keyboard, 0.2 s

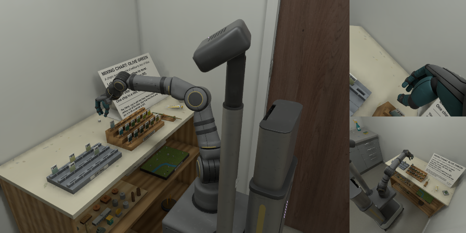R -337 566 1128, -12 99 7, -83 -14 55, 15, tips 12 26 104, 18 53 105, 4 53 105. Base. Camera 1535, -1 46 89, 100 3 0

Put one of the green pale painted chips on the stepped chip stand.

> a23 f10 s36 q1 l1
